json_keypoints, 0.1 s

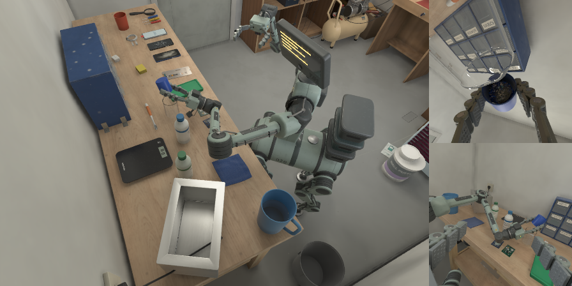R 379 -60 285, 18 97 -18, 98 -19 -5, 116. L 668 220 158, 92 16 36, -25 94 21, 54. Camera 160 951 943, 20 -54 -82, -94 -35 0
{"right": {"points": [357.5, -175.8, 305.7, 312.3, -46.7, 287.8, 445.7, -72.5, 281.6]}, "left": {"points": [558.3, 200.6, 114.7, 659.2, 255.0, 166.0, 677.7, 185.4, 150.3]}}

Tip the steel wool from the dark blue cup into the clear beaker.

{"left": {"points": [559.0, 201.4, 117.7, 659.9, 251.0, 170.6, 675.8, 190.0, 158.6]}}
